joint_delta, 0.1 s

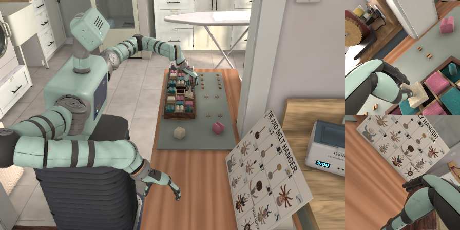R joints 81 123 -81 130 -111 46 -155, 415 -418 144, 0 0 -100, 100 0 0, 81, tips 13 -10 103, 18 89 104, 3 90 105. L joints 43 85 -27 121 93 -83 78, 484 308 114, -10 -11 -99, -99 -4 11, 7, tips 12 -29 104, 18 -49 105, 3 -48 105. Torso joints 195. Base. Camera 516 -1000 849, -8 82 -57, 100 8 -3

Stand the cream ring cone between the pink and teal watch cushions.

R500500500500501500500500 L485491495503485514496493t502489496i499507498m500502499 B500500500
